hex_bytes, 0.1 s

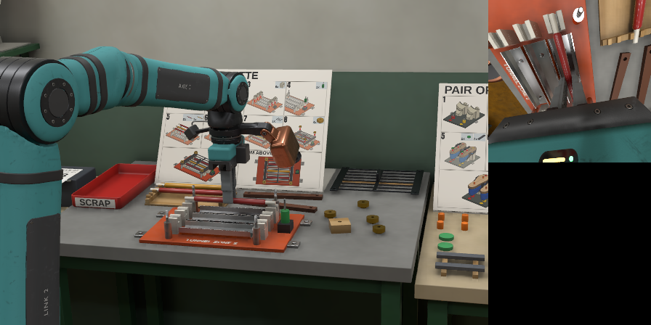R -54 538 1588, 0 100 0, 28 0 96, 11. Camera 598, -1 28 96, 100 4 0

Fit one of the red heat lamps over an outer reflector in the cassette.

8057FE80E800800800ECB
